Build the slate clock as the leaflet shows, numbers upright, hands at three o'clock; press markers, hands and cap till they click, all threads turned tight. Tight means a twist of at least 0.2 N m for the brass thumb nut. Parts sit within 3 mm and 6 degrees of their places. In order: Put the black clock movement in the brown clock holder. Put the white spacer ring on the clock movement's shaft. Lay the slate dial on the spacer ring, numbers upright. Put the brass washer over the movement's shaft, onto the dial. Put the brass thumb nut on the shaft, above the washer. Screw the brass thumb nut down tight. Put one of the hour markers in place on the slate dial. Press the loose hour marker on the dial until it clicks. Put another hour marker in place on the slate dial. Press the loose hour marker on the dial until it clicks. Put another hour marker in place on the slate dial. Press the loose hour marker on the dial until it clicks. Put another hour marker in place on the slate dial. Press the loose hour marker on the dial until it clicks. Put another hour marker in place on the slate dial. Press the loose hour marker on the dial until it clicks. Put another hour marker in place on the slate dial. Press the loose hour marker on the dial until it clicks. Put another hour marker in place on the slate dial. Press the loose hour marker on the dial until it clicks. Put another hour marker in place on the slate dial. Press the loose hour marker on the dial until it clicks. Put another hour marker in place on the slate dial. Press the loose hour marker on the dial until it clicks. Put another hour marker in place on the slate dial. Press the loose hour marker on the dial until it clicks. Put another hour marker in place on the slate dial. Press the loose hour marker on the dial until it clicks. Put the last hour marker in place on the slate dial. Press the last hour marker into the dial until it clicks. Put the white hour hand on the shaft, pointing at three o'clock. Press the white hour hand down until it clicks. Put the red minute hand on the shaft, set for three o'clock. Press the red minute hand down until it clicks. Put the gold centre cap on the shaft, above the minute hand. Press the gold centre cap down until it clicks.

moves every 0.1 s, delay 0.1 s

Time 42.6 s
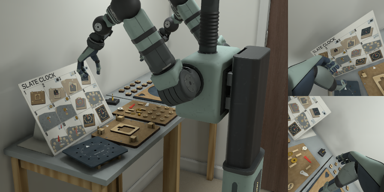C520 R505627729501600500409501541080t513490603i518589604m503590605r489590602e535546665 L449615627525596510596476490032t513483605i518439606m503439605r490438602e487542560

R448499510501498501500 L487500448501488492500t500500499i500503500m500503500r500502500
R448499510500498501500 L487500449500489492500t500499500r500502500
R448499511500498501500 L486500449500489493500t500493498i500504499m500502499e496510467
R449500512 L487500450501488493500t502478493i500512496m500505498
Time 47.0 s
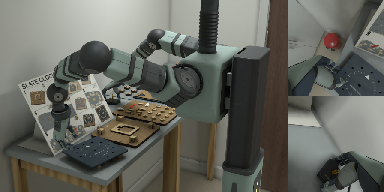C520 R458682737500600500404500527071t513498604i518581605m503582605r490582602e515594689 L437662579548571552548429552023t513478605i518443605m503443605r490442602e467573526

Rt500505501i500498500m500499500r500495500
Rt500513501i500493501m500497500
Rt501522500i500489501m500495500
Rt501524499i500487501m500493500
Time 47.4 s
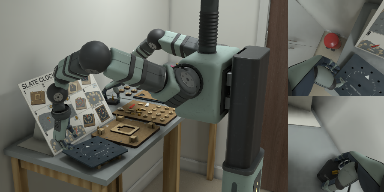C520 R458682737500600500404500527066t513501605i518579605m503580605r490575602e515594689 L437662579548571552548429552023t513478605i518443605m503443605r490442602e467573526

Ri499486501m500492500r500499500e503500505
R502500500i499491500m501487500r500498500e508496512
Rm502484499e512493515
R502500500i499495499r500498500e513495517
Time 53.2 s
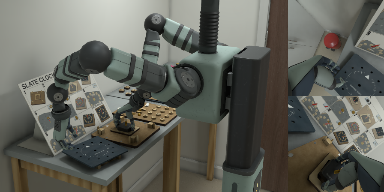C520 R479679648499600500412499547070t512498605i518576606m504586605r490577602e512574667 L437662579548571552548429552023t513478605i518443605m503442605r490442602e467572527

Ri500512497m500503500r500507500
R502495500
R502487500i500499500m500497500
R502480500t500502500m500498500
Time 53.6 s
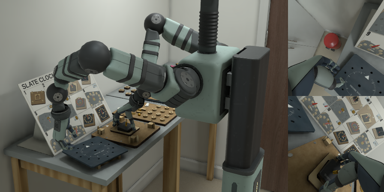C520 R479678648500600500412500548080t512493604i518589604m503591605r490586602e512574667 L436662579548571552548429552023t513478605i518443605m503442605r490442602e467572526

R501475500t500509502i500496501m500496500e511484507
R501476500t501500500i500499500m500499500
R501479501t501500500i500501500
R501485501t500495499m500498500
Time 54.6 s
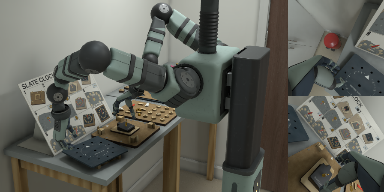C520 R479666648500600500412500548080t513493604i518586605m504586605r490586602e519564670 L437662579548571552548429552023t513478605i518443605m503443605r490442602e467572526

hold
R503510505
R504520508
R503524507
R502522504
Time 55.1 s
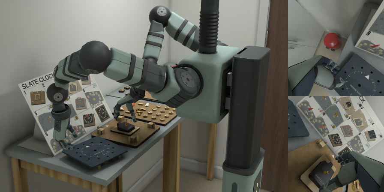C520 R480671650500600500412500548080t513493604i518586605m504586605r490586602e517567671 L437662579548571552548429552023t513478605i518443605m503443605r490442602e467572526

R502517502
R502512500
R504506499
R505501498
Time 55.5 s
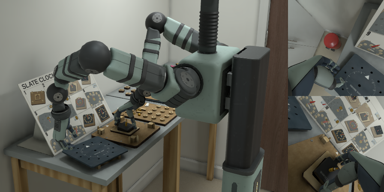C520 R480679651500600500412500548080t513493604i518586605m504586605r490586602e514574670 L437662579548571552548429552023t513478605i518443605m503442605r490442602e467572526

R505500498
R504500497
R504500496
R503499496
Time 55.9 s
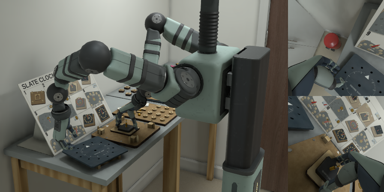C520 R481679650500600500412500548080t513493604i518586605m504586605r490586602e513574669 L437662579548571552548429552023t513478605i518443605m503443605r490442602e467572526

hold
hold
R500499501i500498500
R499498502
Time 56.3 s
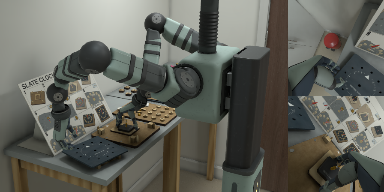C520 R482679649500600500412500548080t513493604i517587605m504586605r490586602e513574668 L437662579548571552548429552023t513478605i518443605m503443605r490442602e467572526

R499492501i501498500
R499486500i501501499
R499481499
R499478499i500504499
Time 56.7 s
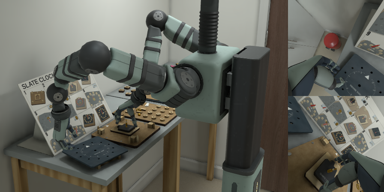C520 R480675649500600500412500548078t513493604i518582607m504586605r490586602e514571669 L437662579548571552548429552023t513478605i518443605m503443605r490442602e467572526

R498478499
R498481498
R499489499
R500496500
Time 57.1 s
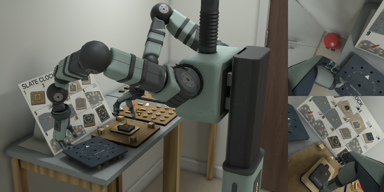C520 R479666648500600500412500548080t513493604i518585606m504586605r490586602e519564669 L437662579548571552548429552023t513478605i518443605m503443605r490442602e467572526

hold
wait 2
Ri499501500m500494500r500499500
Rt500499500i498502499m500479495r500484499
Rt500498499i496503498m501459479r500461488
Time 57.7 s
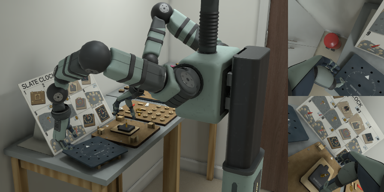C520 R479666648500600500412500548080t513493604i518585605m504585605r490585602e519564669 L437662579548571552548429552023t513478605i518443605m503443605r490442602e467572526

Rt500497499i496504498m501459462r502451463
Ri498504498r502467457
Ri498504499m500492480r502488467
Rm501498492
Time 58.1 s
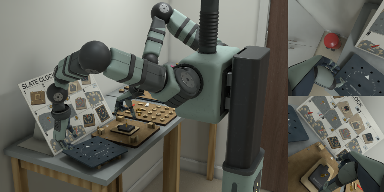C520 R479666648500600500412500548059t513490603i514585605m504539572r491535570e519564669 L437662579548571552548429552023t513478605i518443605m503442605r490442602e467572526

Rm501499495r500500495
R501499502t500506501i500499500
R500500513500497500500t500509500i500495501e505504520
R498500526500493500500t500511496i500492499
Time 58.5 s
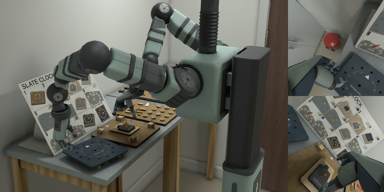C520 R479666649500600500412500547059t513491604i513588604m505537563r492534556e519564670 L437662579548571552548429552023t513478605i518443605m503442605r490442602e467572526

R496500538500488500500t500511490i500490494
R496500545499483500500t500511488i500490490
R495500548499481500500t500510490i500491488
R495500550500480500500t500510495i500491492
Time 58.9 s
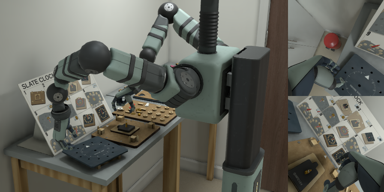C520 R477666664500600499405501532037t513506596i513575599m505536562r491534555e529566691 L437662579548571552548429552023t513478605i518443605m503442605r490442602e467572526

R494499550500480500500t501505498i501490496
R494499551500480500500t500503499i500496499
R494500551500480501500t501503500i501496500
R494502549500480501500t500501500i500499500
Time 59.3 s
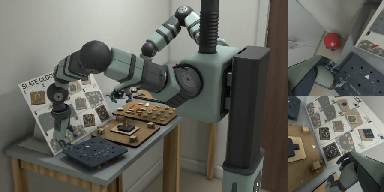C520 R473666686501600499400501503023t513514591i513564591m505536562r491534555e548573710 L437662579548571552548429552023t513478605i518443605m503442605r490442602e467573526

R495509542500481500500t500504499i501495499m500500498r500500498
R497516531501482500500t500499500i500499500m499500500r501500500
R499519516501483501500t500500499i500498500m500500501r500500501
R500517505500486500500t501505499i501494499m500500499r500500499
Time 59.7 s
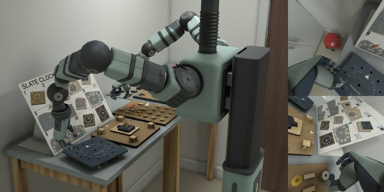C520 R471670705500600500403500474019t513517590i514561591m505536561r492534554e551580714 L437662579548571552548429552023t513478605i518443605m503442605r490442602e467573526

R501509500500493500500t500500501i500500501m500500501r500500501
R501502499t500500501i500502501
Ri499504501m500500501r500500501
R501500500500500500500t500499500
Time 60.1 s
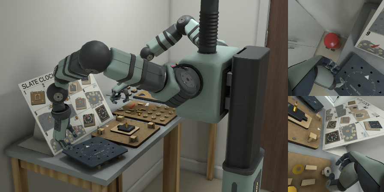C520 R470675706500600500408500462017t514518591i514560592m505536562r492534555e549583715 L437662579548571552548429552023t513478605i518443605m503443605r490442602e467572526

R501500500
R501501500
R501507500
R501514500
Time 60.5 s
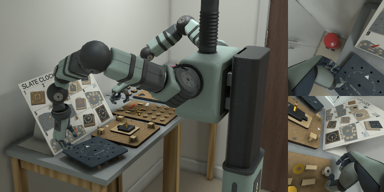C520 R470675706500600500408500462019t514517591i514562592m505536563r492534556e549584715 L437662579548571552548429552023t513478605i518443605m503442605r490442602e467572526

R501514500
R501511500
R501507500
R501505500
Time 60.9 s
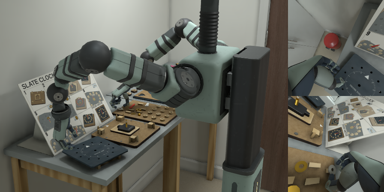C520 R470681706500600500408500462019t514517591i514562592m505536563r492534556e547587715 L437662579548571552548429552023t513478605i518443605m503443605r490442602e467572526

hold
R501500499
Rt500502500i500498500
Rt501505500i501495500
Ri501495500
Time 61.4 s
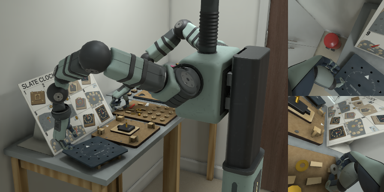C520 R470682706500600500408500462019t514517591i514561592m505536563r492534556e546588715 L437662579548571552548429552023t513478605i518443605m503443605r490442602e467572526

Ri501495500
Rt500502500i500495500
Rt499498499i500499499
Rt499500499i500497498m500500499r500500499
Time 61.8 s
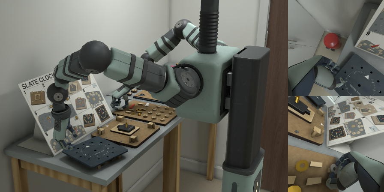C520 R470682706500600500408500462012t514521591i515556592m505536563r492534556e546588715 L437662579548571552548429552023t513478605i518443605m503442605r490442602e467572526

Rt500504498i501496497m500500497r500500497
R501499500
R501496500t501505499i501496499m500500497
R501492500t501505499i501495500m500500497r500500498
